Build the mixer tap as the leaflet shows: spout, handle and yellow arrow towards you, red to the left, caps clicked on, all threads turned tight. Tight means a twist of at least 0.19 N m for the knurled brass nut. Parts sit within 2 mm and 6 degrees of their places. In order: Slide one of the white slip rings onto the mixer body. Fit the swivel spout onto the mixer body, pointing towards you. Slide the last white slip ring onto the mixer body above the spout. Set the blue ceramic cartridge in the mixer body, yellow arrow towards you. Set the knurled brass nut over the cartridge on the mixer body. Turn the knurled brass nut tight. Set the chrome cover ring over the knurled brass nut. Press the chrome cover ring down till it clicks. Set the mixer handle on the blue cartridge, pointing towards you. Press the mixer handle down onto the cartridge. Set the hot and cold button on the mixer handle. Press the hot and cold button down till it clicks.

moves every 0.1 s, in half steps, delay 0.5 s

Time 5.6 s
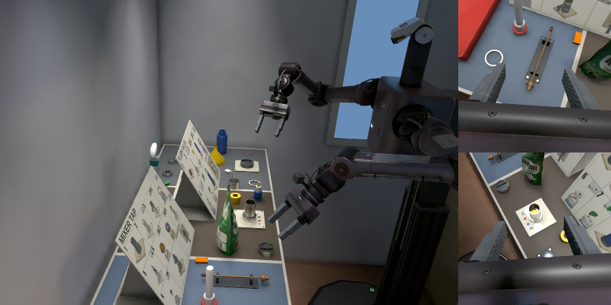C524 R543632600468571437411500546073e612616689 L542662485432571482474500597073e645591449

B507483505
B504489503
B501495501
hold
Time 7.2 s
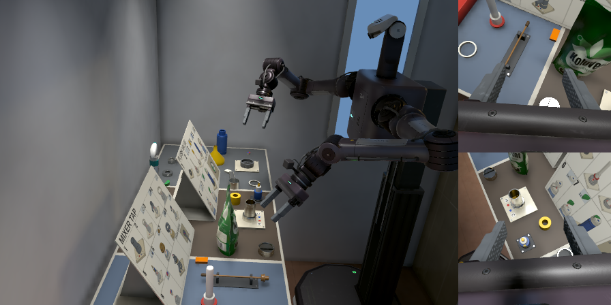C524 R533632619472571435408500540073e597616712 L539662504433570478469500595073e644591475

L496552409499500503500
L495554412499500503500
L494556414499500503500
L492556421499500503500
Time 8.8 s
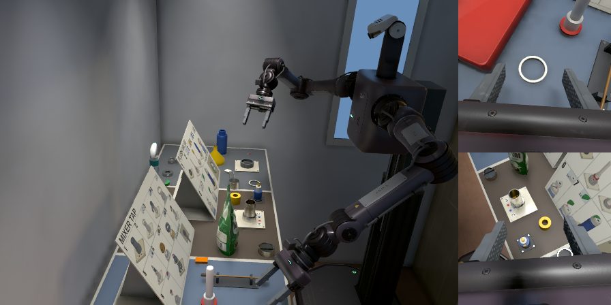C524 R533632619472571435408500540073e597616713 L533695452430567477469500595073e641599475

L498518501
hold
hold
L503498501500500500474
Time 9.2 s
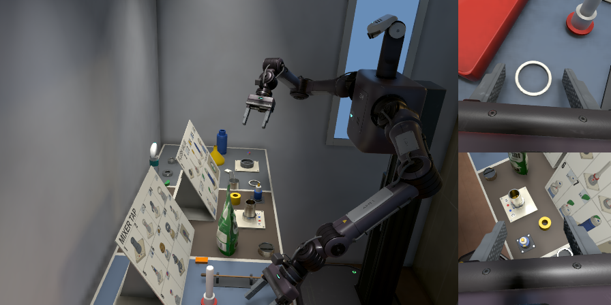C524 R533632619472571435408500540073e597616713 L526706449430567477469500595073e634612477

hold
hold
hold
hold
hold
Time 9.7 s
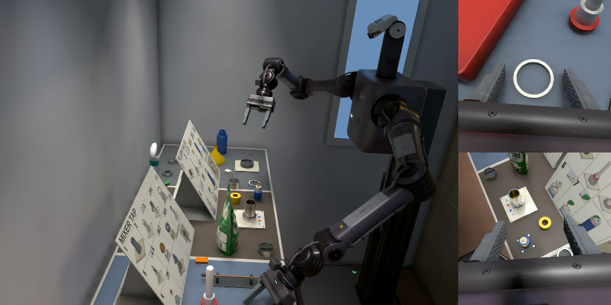C524 R533632619472571435408500540073e597616713 L525709449429567477469500595073e632616479

hold
hold
L501500502500500500495
hold
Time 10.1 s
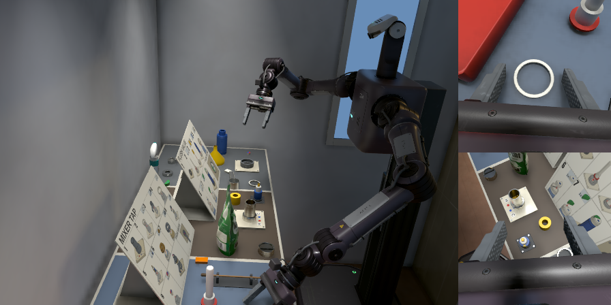C524 R533632619472571435408500540073e597616713 L525709449430567477469500595064e633616479

hold
L503500501
hold
L503496503
L501472508
L503446518500502500500
L507426540500504500500
L514420561500506500500
L518426577500508500500
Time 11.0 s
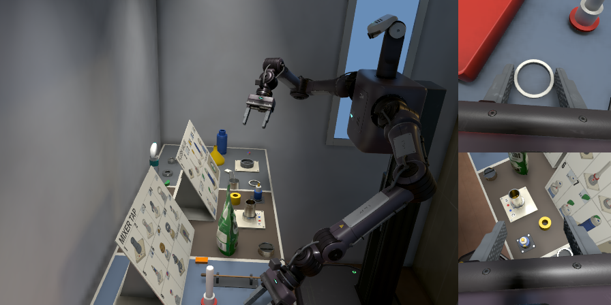C524 R533632619472571435408500540073e597616713 L525709449430567477469500595051e632616479

L519434585500510500500
L521442591501510502500
L523448594500510500500
L521456600500512500500
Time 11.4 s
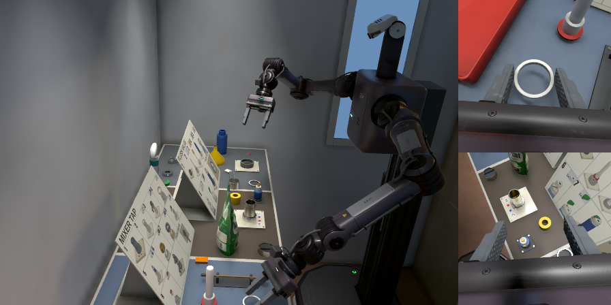C524 R533632619472571435408500540073e597616713 L526699454429567478470500595051e636607476

L517460601500512500500
L516464604500512500500
L515470606500512500500
L513476607500514500500
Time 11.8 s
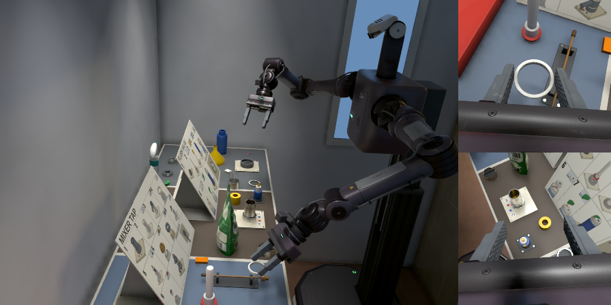C524 R533632619472571435408500540073e597616713 L530683472428567482476500597051e642594475

L509480608500514500500
L506484612500514500500
L503490611500514500500
L499496610500514500500
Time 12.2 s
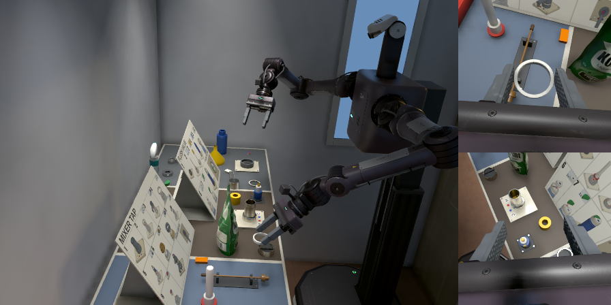C524 R533632619472571435408500540073e597616713 L534674494427567489485500599051e645589475

L497500611501514502500
L493506611500512500500e438578518
L490510610502512499500
L485520607500512500500
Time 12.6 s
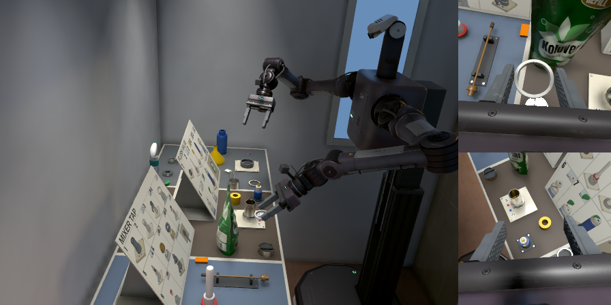C524 R533632619472571435408500540073e597616712 L536669519426567496496501600051e642594475

L484536601500510500500
L485552581500510500500
L490566560500508500500
L495556530501504502500
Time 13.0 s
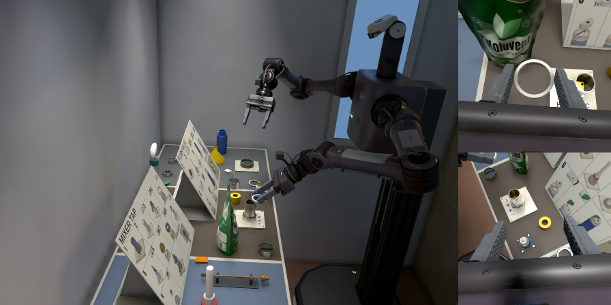C524 R533632619472571435408500540073e597616712 L534669543426567504506501600051e631610477

L500538506
L503520497
hold
hold
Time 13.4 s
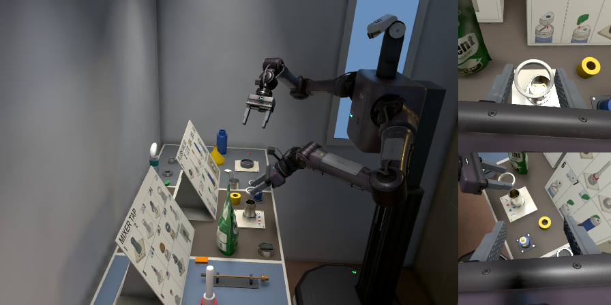C524 R533632619472571435408500540073e597616713 L530676565427567510514501599051e619626487

L502502499
hold
L503508497
L501512493
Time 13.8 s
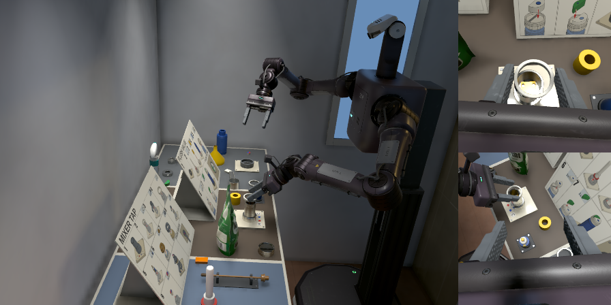C524 R533632619472571435408500540073e597616713 L530685569427567512516500599051e618630489

L502512495
L501510497
L502512499
L503512501
L503510501501502497500
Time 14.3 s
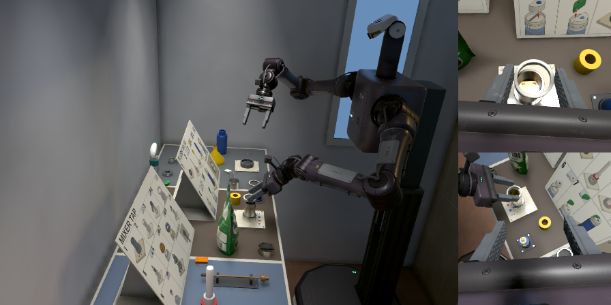C524 R533632619472571435408500540073e597616713 L530686569427567512516500599051e618630489

hold
hold
L505508502
L508506503
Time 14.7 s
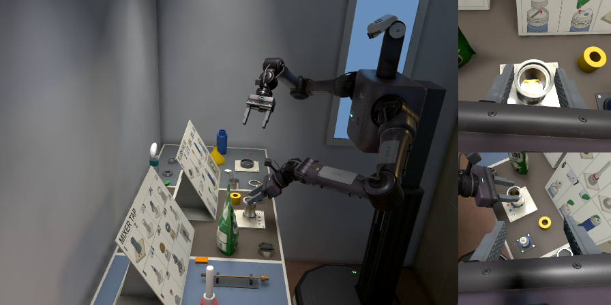C524 R533632619472571435408500540073e597616713 L530688568426567512516500599051e618630489

hold
hold
hold
L505508502
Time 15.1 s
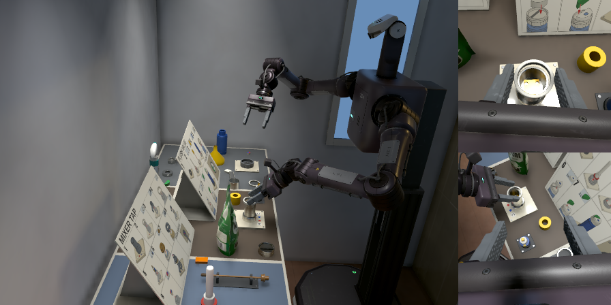C524 R533632619472571435408500540073e597616712 L530688568427567512516500599051e618630489

L503510503
hold
hold
L505508502
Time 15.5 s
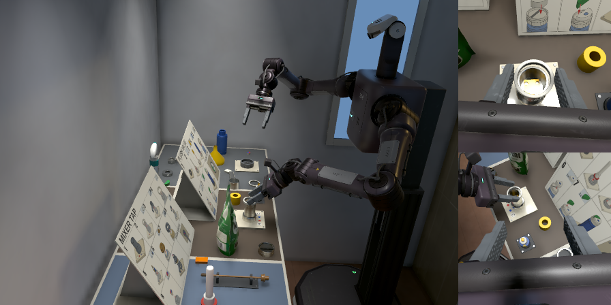C524 R533632619472571435408500540073e597616713 L530688568427567512516500599051e618630489

L506506504
hold
L504506505
L502506506
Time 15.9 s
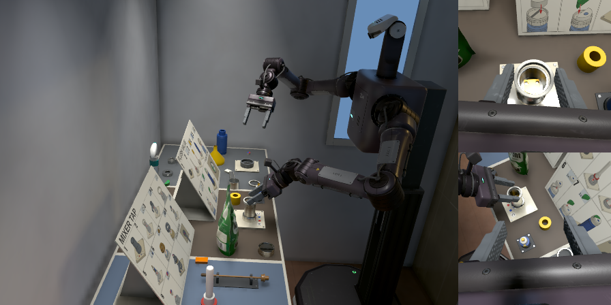C524 R534632619472571435408500540073e597616713 L530688568427567512516500599051e618630489

L501506504
L501506502
L502506499
L504506499500500500500
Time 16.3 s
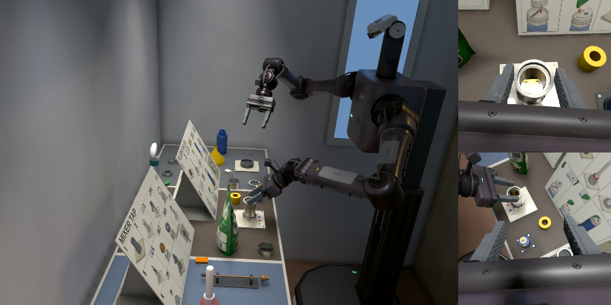C524 R533632619472571435408500540073e597616713 L530688568427567512516500599051e618630489

hold
L506506500
L507506501
L508506503
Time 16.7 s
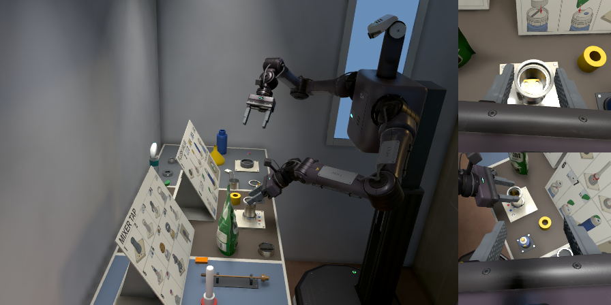C524 R533632619472571435408500540073e597616713 L530688568427567512516500599051e618630489

L506506504
L504508505
L503508503
hold
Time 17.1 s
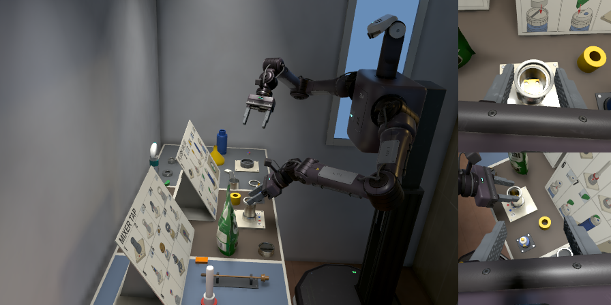C524 R533632619472571435408500540073e597616713 L530688568427567512516500599051e618630489

hold
L502508506
L503506507
L500506506
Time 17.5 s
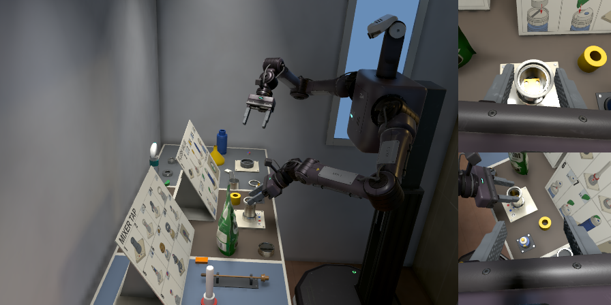C524 R533632619472571435408500540073e597616713 L530688568426567511516501599051e618630489

hold
L498506505
L497506503
L498506501
hold
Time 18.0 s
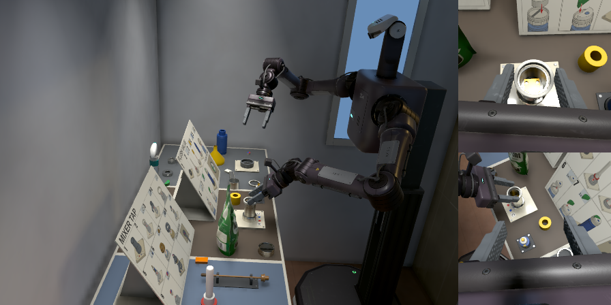C524 R533632619472571435408500540073e597616712 L530688568427567511516501599051e618630489

L501506497
hold
L506506498
hold
L508506499
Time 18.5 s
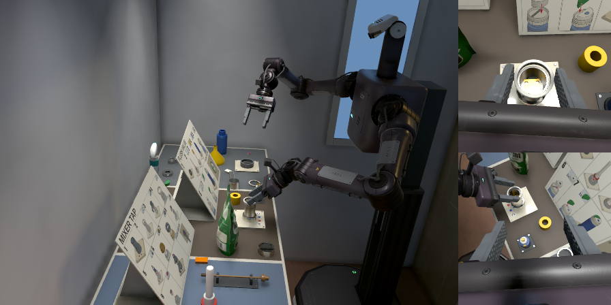C524 R534632619472571435408500540073e597616712 L530688568427567511516501599051e618630489

L507504501
L504500505
L505500507
hold
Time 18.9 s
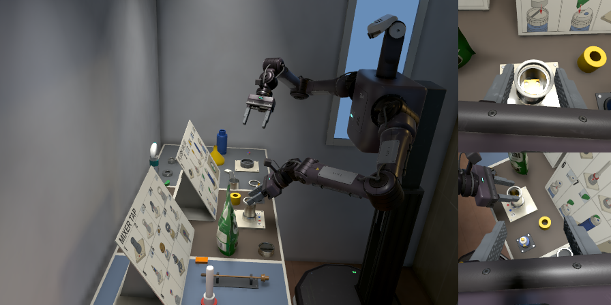C524 R533632619472571435408500540073e597616713 L530688568427567512516500599051e618630489

L503500507
L501500508
hold
L500502506
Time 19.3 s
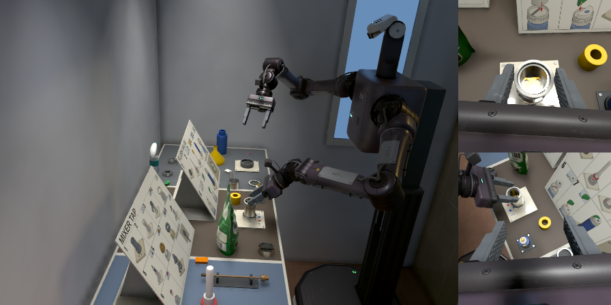C524 R533632619472571435408500540073e597616713 L530688568427567512516500599051e619630489

L501504502
hold
hold
hold
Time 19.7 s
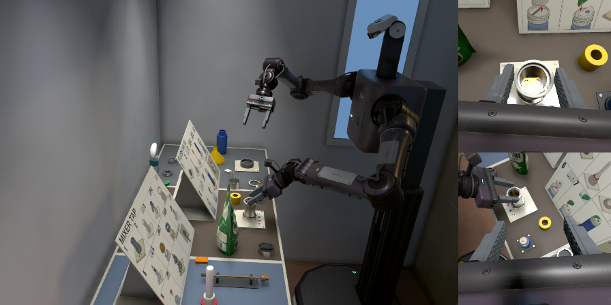C524 R533632619472571435408500540073e597616712 L530688568427567511516501599051e618630489

L501522504
L501544504
L501552504
L501548504
L503538503
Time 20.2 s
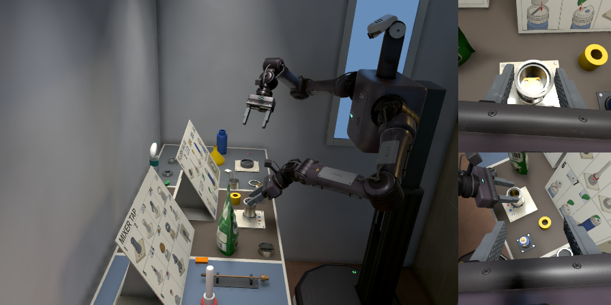C524 R533632619472571435408500540073e597616713 L530689568427567512516501599051e618630489

L503526503
L503512503
hold
hold
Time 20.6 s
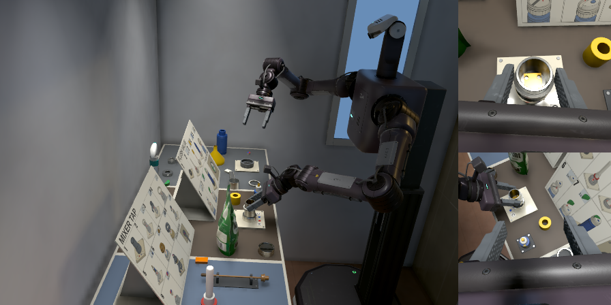C524 R533632619472571435408500540073e597616713 L530696568427567512516500599052e618632490

hold
L503504503502500499518
hold
hold
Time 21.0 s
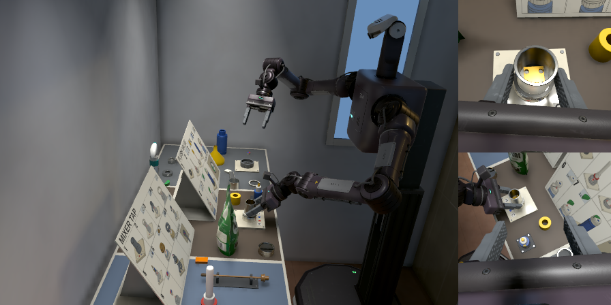C524 R533632619472571435408500540073e597616713 L530701568427567512516501599051e618634491

L503504503499502498500
hold
hold
hold
hold
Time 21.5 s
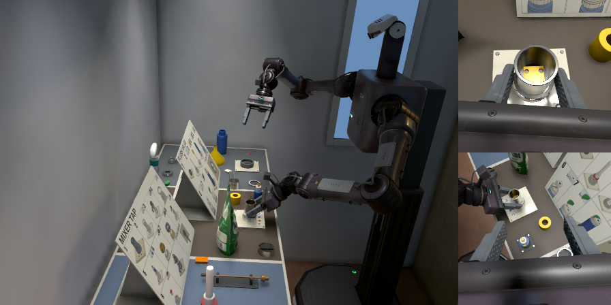C524 R533632619472571435408500540073e597616713 L530701568426567512516500599051e618634491

hold
hold
hold
hold
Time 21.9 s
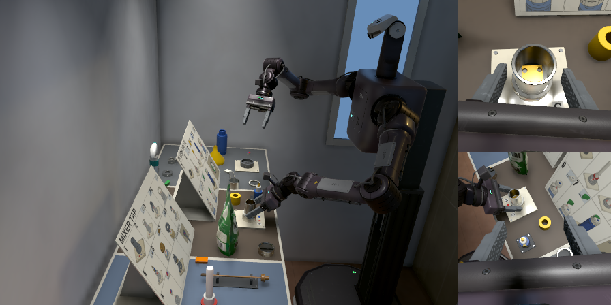C524 R533632619472571435408500540073e597616713 L530702568427567512517500599069e618634491

L501502497
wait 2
L503500501
R499518507500498500500e505496507 L509490501
R490546519500496500500e516496517 L523472497
R483570533500492500500e520504518 L536456494
R480588540502488499500 L545444493
R478598541502484499500 L545442484500494500521
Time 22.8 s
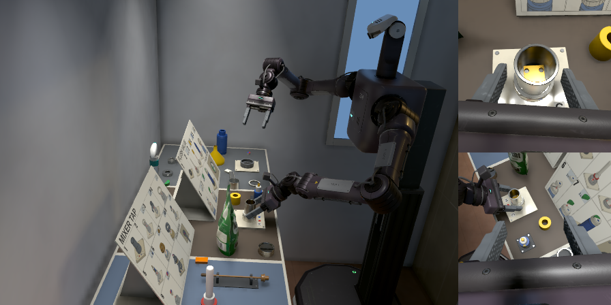C524 R533632619472571435408500540073e597616713 L530702568427567512517500599069e618634491

R478600541503484501500 L544444465500486500500
R478600541503482501500 L536454438499476498500
R477600539504482499500 L524472409499468496500
R478600537504482499500 L516490390500466496500
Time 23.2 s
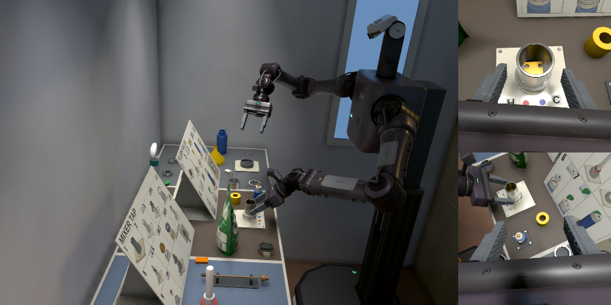C524 R531641623474571434407500537073e600616716 L534696567427567512517500599069e621631488

R477598535503484501500 L511500383501466497500
R480588530503488501500 L511506383499468498500
R485572521503492501500 L512512385499472498500
R491546510503494501500 L514516389501478497500
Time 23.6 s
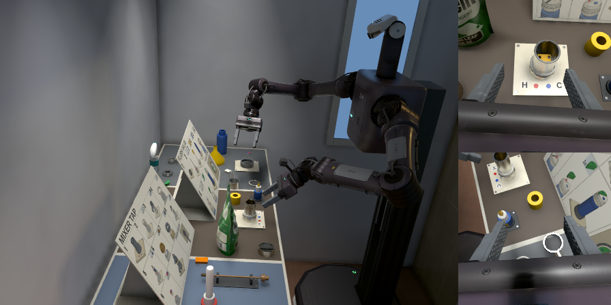C524 R525663632483572433403500524073e601620715 L543683559427568505506500600083e627621482

R499520503 L514518391501482497500
L513518404500488500500
L511516425500492500500
R501500502 L507510452
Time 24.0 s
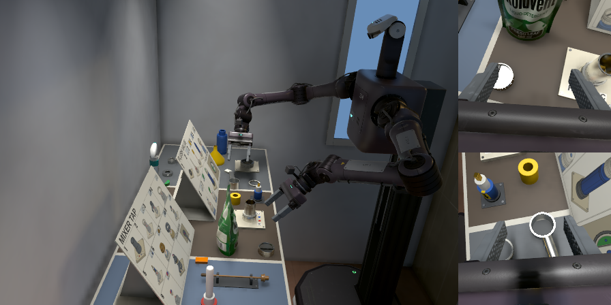C524 R520684640492574433401500512073e596622709 L546682534429570486481500598090e635608476

L503504481
L503502497498498501500
hold
hold
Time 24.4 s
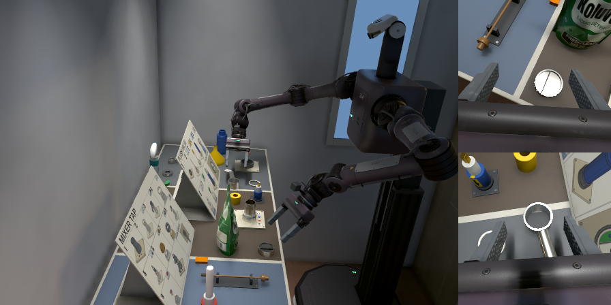C524 R519690641493574433400500510073e594623706 L549686510433571477467500595090e642596475

hold
R497524477
R494548457
R494554459
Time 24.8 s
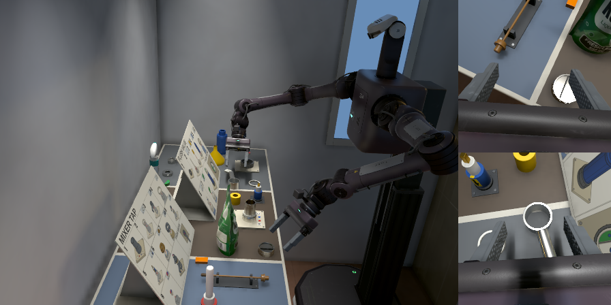C524 R519690641493574433400500510073e594623706 L549687504433571475465500594090e643593475

R496546474
R499542487
R500538496
R501536497
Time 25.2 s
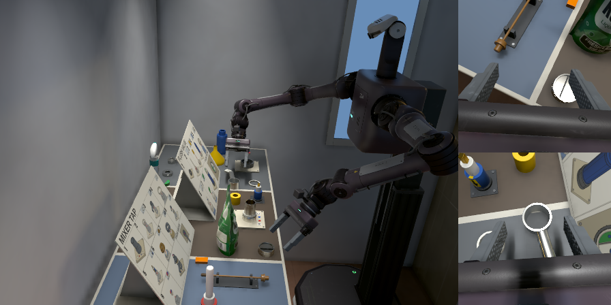C524 R518692639493574433400500510073e593624704 L550687504433570475465500594090e643593475

R501534497
R502520499
R503508501
R503502501
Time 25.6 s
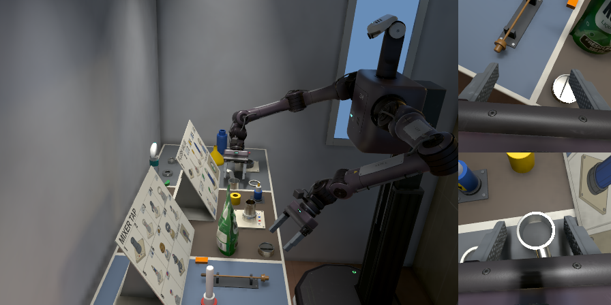C524 R517703633494574433400500510073e590628697 L549687504434570475465500594090e643593475

R503500501500500500473
hold
hold
hold
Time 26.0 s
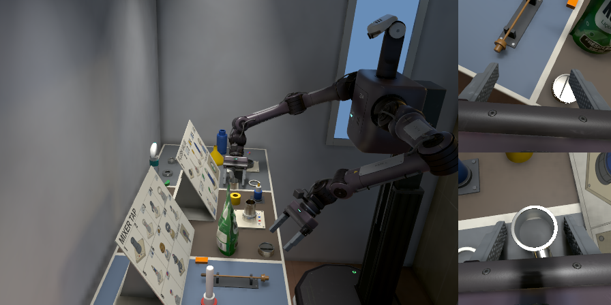C524 R517709632493574433400500510073e589630694 L549687504434570475465500594090e643593475

hold
hold
hold
hold
hold
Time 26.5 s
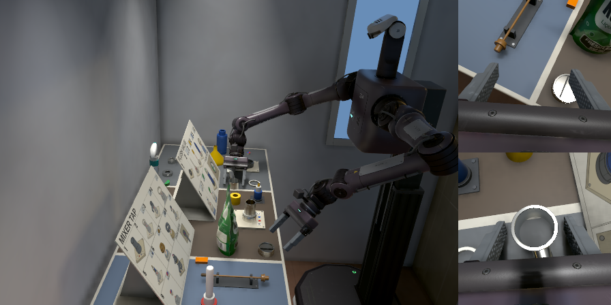C524 R517709632493574433400500510073e589630694 L549687504434570475465500594090e643593475

hold
R500476496500508500500
R499452487500518500500
R498436468500536500500
R496432448500552500500 L503500501
R495436435501560502500
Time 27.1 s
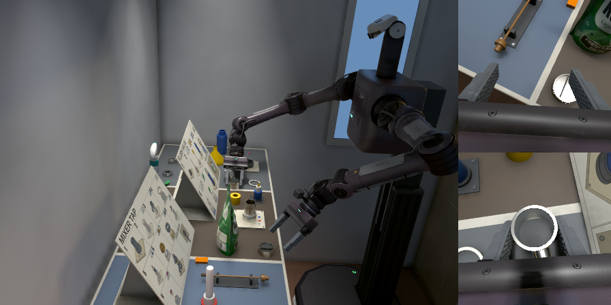C524 R517709632493574434400500510052e589630694 L549687504434570475465500594090e643593475

R496444431498562501500
R498452430498564501500
R500458429500564500500
R503460428500564500500
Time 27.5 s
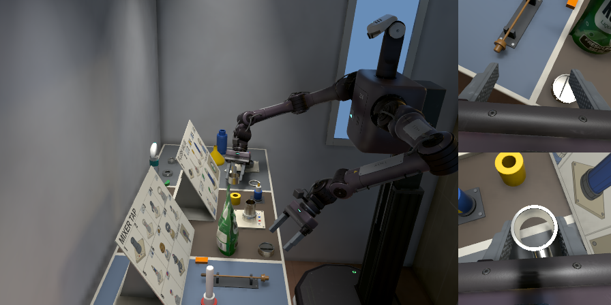C524 R516699627480575437405500530052e595631701 L549687504434570475465500594090e643593475

R507464426500564500500
R513466424500564500500
R518468422500562500500
R526474419502558499500
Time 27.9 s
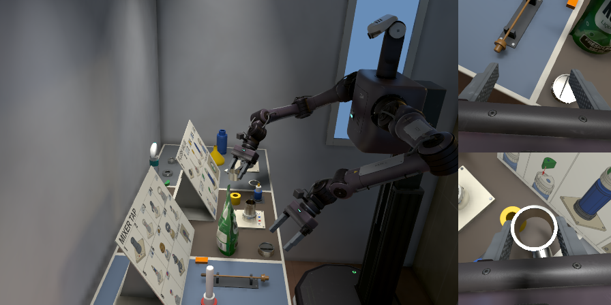C524 R515687611453574453430500571052e599637701 L549687504434570475465500594090e643593475

R534482418502554499500
R543496418502546499500
R547510425503540501500
R542528442501532502500
